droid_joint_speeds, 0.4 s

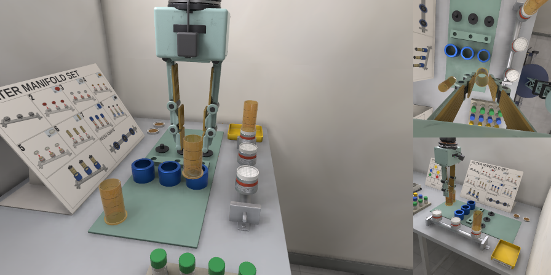R joints 16 33 117 2 29 72, 674 -179 173, 2 1 -100, -100 -1 -2, 41. Torso joints 147. Camera 581 267 389, 13 -90 -43, -99 -15 2

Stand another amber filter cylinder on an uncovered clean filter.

[0.33, -0.17, 0.17, 0.00, 0.00, -0.33, 0.78, 0.000]
